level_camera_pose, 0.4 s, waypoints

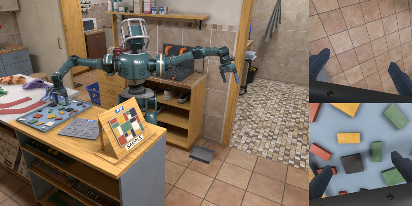R -735 818 1692, 4 100 -3, -87 5 50, 110. L 520 573 1515, 34 93 -14, 43 -28 -86, 110. Base. Camera 1756, 0 44 90, 100 0 0
R316704673504600497413505550110 L630643629534593486543472414110 B500500500

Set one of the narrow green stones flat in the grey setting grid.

R310705680501600499422501562110
